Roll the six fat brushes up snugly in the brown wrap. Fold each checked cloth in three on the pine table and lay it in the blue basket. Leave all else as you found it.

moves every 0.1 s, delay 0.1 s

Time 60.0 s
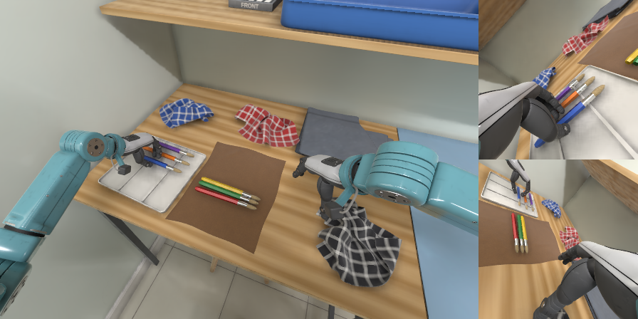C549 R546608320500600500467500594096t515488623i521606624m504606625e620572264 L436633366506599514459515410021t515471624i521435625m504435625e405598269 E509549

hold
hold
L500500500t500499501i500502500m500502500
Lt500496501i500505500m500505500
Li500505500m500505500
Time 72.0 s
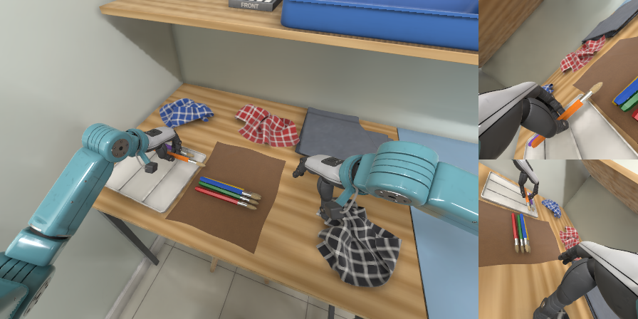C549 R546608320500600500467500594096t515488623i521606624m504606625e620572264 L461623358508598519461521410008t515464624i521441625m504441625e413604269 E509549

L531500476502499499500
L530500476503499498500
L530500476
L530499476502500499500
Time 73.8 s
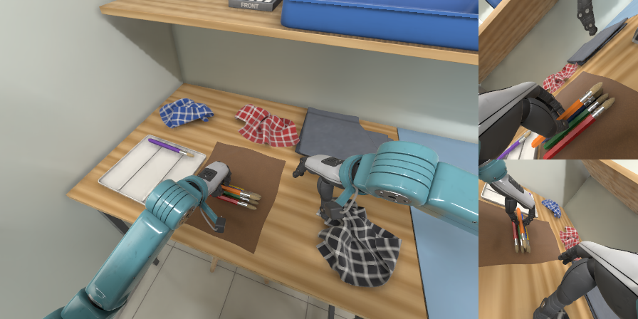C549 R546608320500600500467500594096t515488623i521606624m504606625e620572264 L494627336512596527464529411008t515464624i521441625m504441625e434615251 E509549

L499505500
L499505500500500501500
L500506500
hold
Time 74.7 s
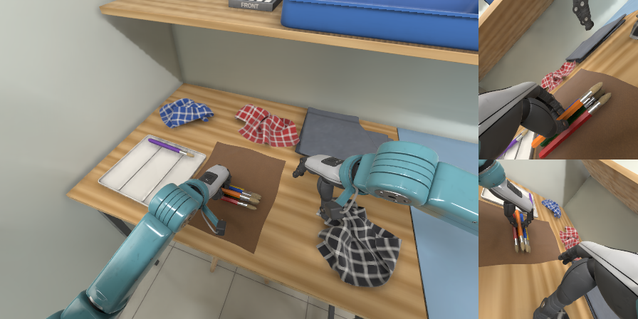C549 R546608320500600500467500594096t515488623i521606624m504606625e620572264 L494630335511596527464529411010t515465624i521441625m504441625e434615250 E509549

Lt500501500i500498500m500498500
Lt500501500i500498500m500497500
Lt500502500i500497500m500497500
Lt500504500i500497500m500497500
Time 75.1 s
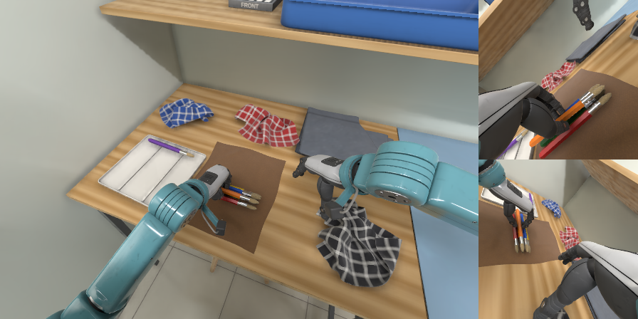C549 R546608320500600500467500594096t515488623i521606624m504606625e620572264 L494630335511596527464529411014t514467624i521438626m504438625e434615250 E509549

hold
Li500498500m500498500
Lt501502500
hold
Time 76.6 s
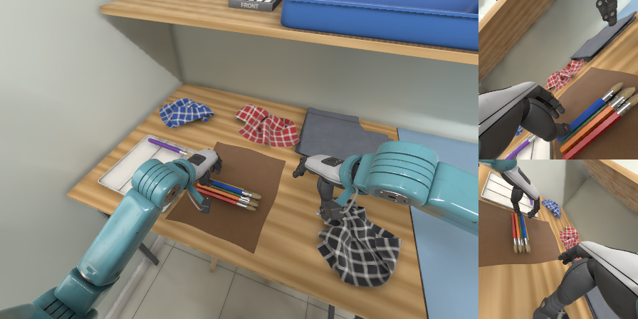C549 R546608320500600500467500594096t515488623i521606624m504606625e620572264 L483623346509597523462524411022t515472624i521435626m504435625e427611263 E509549

L466499532496501502500
L466499532496501502500
L466499533496501502500
L466499533496501502500
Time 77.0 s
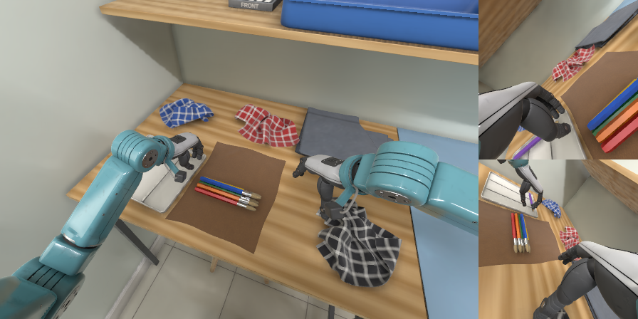C549 R546608320500600500467500594096t515488623i521606624m504606625e620572264 L468622359506599516460517410022t515472624i521435626m504435625e421604274 E509549

L466499533496501502500
L466499533496501502500
L466499532496501502500
L468501531496500502500
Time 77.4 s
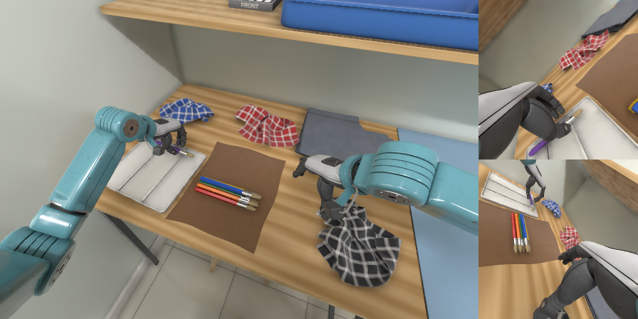C549 R546608320500600500467500594096t515488623i521606624m504606625e620572264 L454622373504599509458510410022t515472624i521435626m504435625e417596284 E509549

L475508524497500501500
L484514515498500501500
L493516507
L498515503
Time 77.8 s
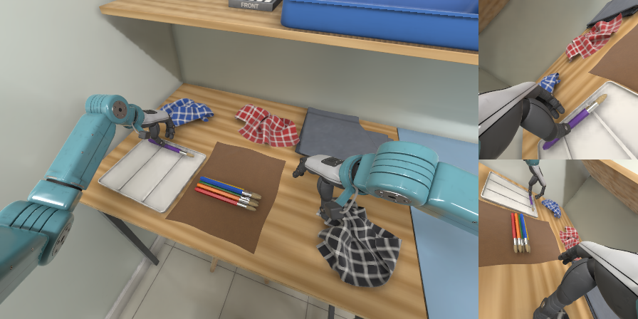C549 R546608320500600500467500594096t515488623i521606624m504606625e620572264 L444626382503600505458505409022t515472624i521435626m504435625e418592290 E509549

L500509500
L500503500
hold
hold
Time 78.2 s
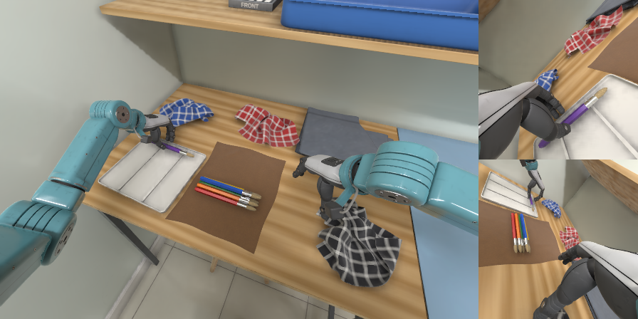C549 R546608320500600500467500594096t515488623i521606624m504606625e620572264 L444629382502600505458506409022t515472624i521435626m504435625e419592289 E509549

hold
L500502500
L500505499
L500506499
L500506500499501500500
L500506500
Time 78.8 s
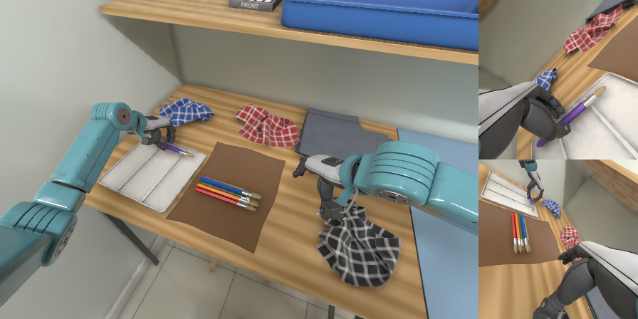C549 R546608320500600500467500594096t515488623i521606624m504606625e620572264 L444631382502600505458505410022t515472624i521435626m504435625e419592289 E509549

L500506500
L501504500
L500502500
hold
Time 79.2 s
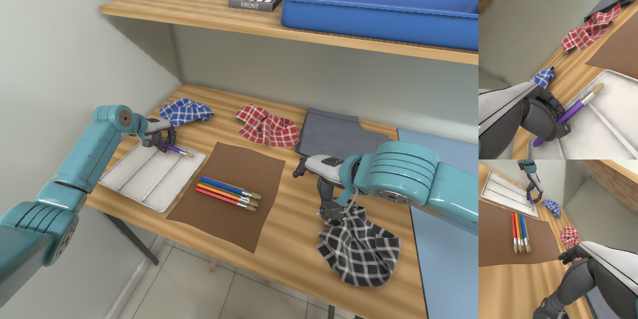C549 R546608320500600500467500594096t515488623i521606624m504606625e620572264 L444633382502600504457505410022t515472624i521435626m504435625e419593289 E509549

hold
Lt500499500i500501500m500501500
Lt500494500i500505500m500505500
hold
Lt500495500i500506500m500505500
Lt499500500i500506500m500506500
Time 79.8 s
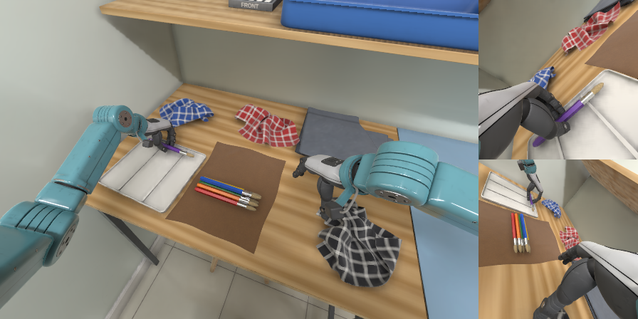C549 R546608320500600500467500594096t515488623i521606624m504606625e620572264 L444633382502600504457505410013t515467625i521439626m504439626e419593289 E509549

Lt500495498i499504498m500502499
Lt501486496i499507497m501503498
Lt502478492i499510495m501504497
hold
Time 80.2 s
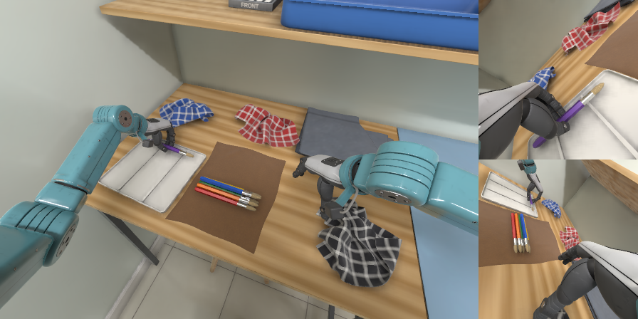C549 R546608320500600500467500594096t515488623i521606624m504606625e620572264 L444633382502600504457505410011t515466624i521441625m504440625e419593289 E509549

Li499512495m500507497
hold
Lt502482494
hold
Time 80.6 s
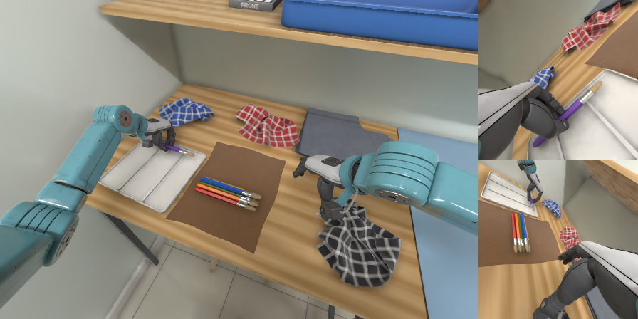C549 R546608320500600500467500594096t515488623i521606624m504606625e620572264 L444633382502600504457505410010t515465624i520441625m504440625e419593289 E509549

hold
L501497500
L501491500
L501484499
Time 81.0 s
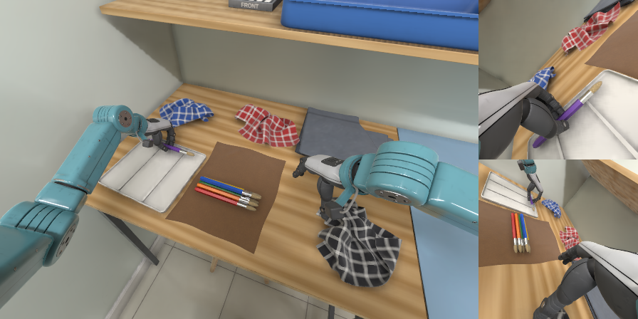C549 R546608320500600500467500594096t515488623i521606624m504606625e620572264 L444632382502600504457505410010t515465624i520441625m504440625e419592289 E509549

L503479497
L509480491
L516485484501499500500
L522491478
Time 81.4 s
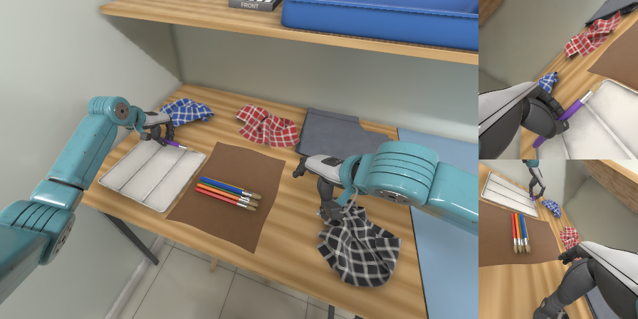C549 R546608320500600500467500594096t515488623i521606624m504606625e620572264 L447624380502600505458505410010t515465624i520441625m504440625e418593288 E509549

L527496474501499499500
L529499473
L529499472500499500500
L529499472501499500500
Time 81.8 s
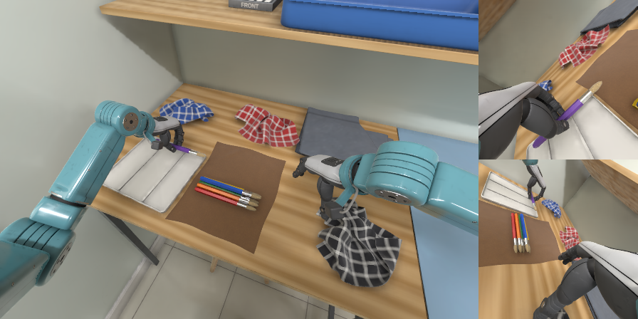C549 R546608320500600500467500594096t515488623i521606624m504606625e620572264 L460622367502600506459507409010t515465624i520441625m504440625e419599281 E509549

L530499472501499499500e511515485
L529499472e513514486
L529499472500499499500
L529499472
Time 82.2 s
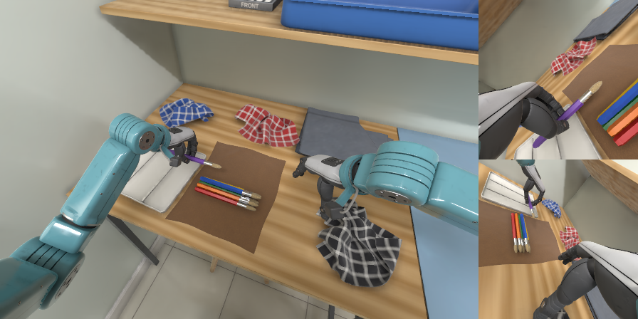C549 R546608320500600500467500594096t515488623i521606624m504606625e620572264 L472622355503600508461509408010t515465624i520441625m504440625e424605275 E509549

L529499473501499500500
L529500473
L529502474
L528505478500500499500
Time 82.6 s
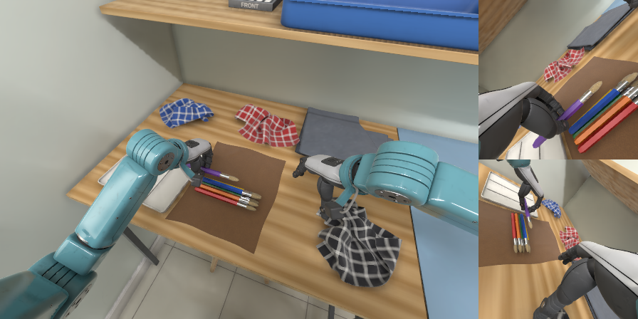C549 R546608320500600500467500594096t515488623i521606624m504606625e620572264 L485622344503600509462510408010t515465624i520441625m504440625e430609270 E509549

L527508483
L521509488500500500500
L515508493
L509505496
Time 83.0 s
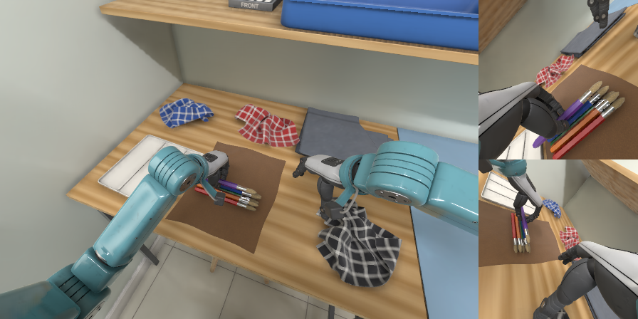C549 R546608320500600500467500594096t515488623i521606624m504606625e619572264 L494625338504600509462510408010t515465624i520441625m504440625e435611267 E509549

hold
hold
hold
L499502501
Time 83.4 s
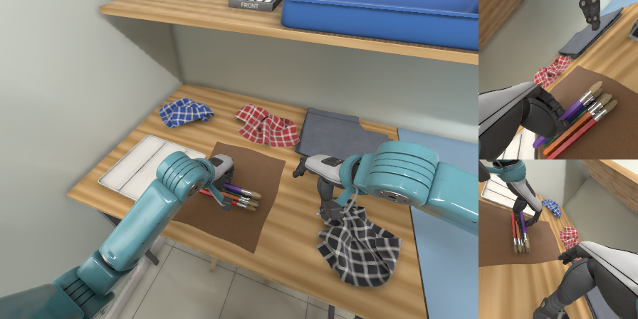C549 R546608320500600500467500594096t515488623i521606624m504606625e620572264 L495626338504600509462510408010t515465624i520441625m504440625e436612266 E509549

L499504501
L499506501500499500500
L499506500
L500506500
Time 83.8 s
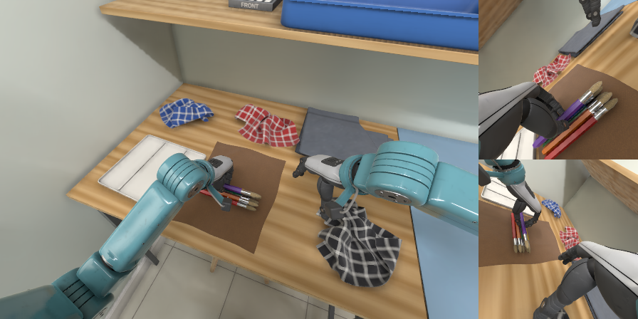C549 R546608320500600500467500594096t515488623i521606624m504606625e620572264 L495628338504600509463510408010t515465624i520441625m504440625e435612265 E509549

L500504500
hold
hold
Lt501482493i500512496
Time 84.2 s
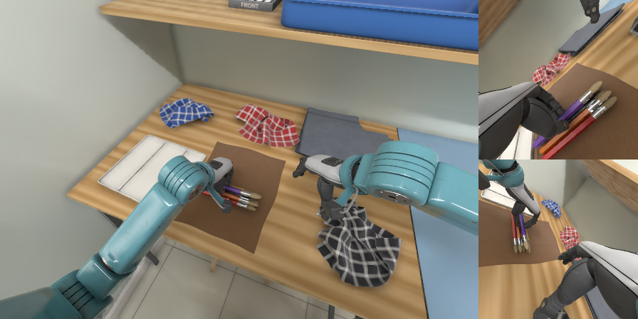C549 R546608320500600500467500594096t515488623i521606624m504606625e620572264 L495629338504600509463510408010t515465624i520441625m504441625e435612265 E509549

Lt500491498i500506499m500503499
Lt500501500i499500500m500499500
Li500499500
Lt500501500i500498500m500498500
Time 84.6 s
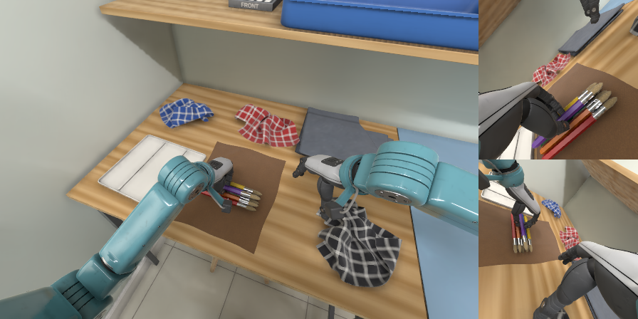C549 R546608320500600500467500594096t515488623i521606624m504606625e620572264 L495629338504600509463510408013t515468624i520439626m504439625e435612265 E509549

Lt500501500i500498500m500498500
Lt500503500i500497500m500497500
Lt500505500i500496500m500496500
Lm500496500
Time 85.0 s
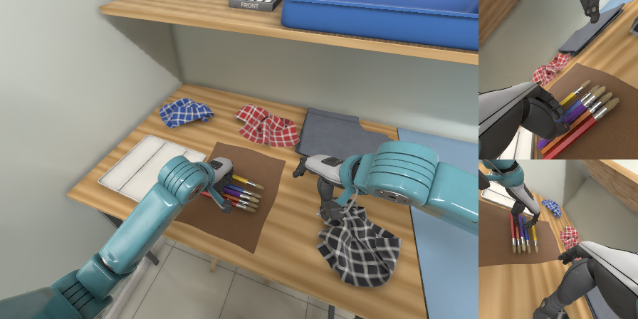C549 R546608320500600500467500594096t515488623i521606624m504606625e620572264 L495629338504600509463510408021t515471624i520435626m504435625e435612265 E509549

Li501498500
hold
hold
L500499500
L500493500
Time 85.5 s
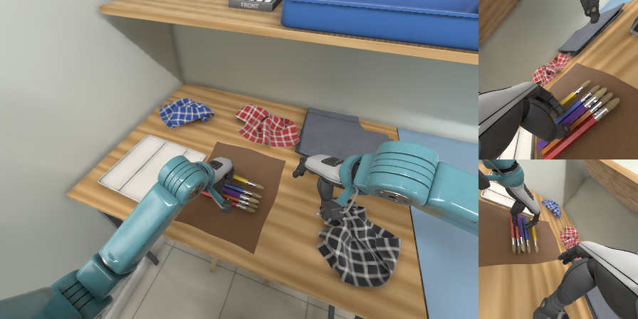C549 R546608320500600500467500594096t515488623i521606624m504606625e620572264 L495629338504600509463510408024t515473624i521434626m504433625e435612265 E509549

L500486500
L501483500
L501483500
L500490500
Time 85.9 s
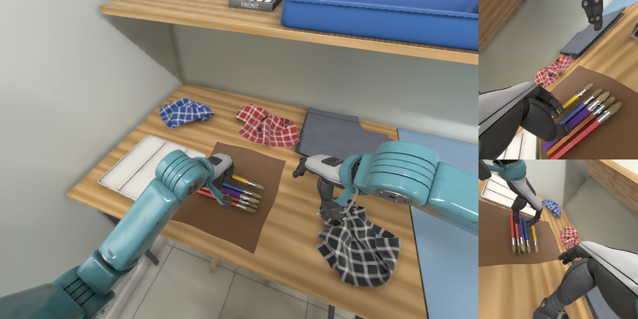C549 R546608320500600500467500594096t515488623i521606624m504606625e620572264 L495623338504600509463510408024t515473624i521434626m504433625e436611268 E509549

L500496500
hold
hold
B501500499
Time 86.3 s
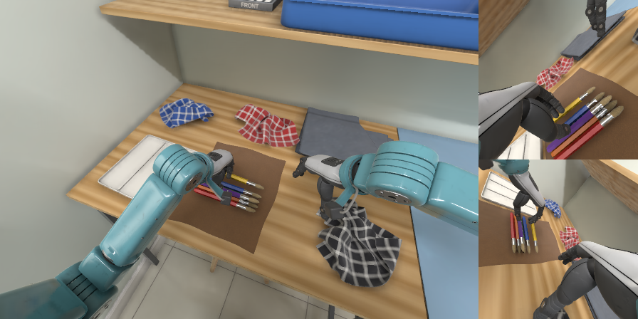C549 R546608320500600500467500594096t515488623i521606624m504606625e620572264 L495621338504600509463510408024t515473624i521434626m504433625e437611268 E509549

B509499495
B522498488
L501502502500500500500 B531497483
B530497484
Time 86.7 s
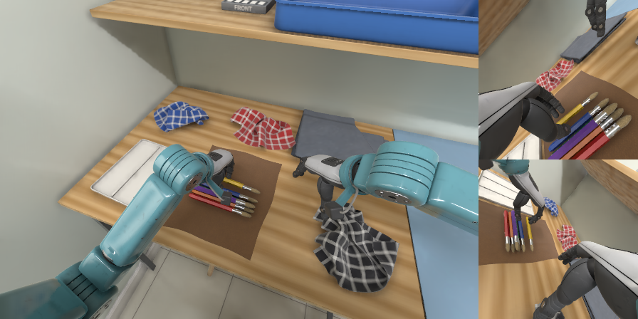C549 R546608319500600500467500594096t515488623i521606624m504606625e620572264 L495622338504599509463510408024t515473624i521434626m504433625e437611268 E509549

B517498490
hold
L499498497
hold
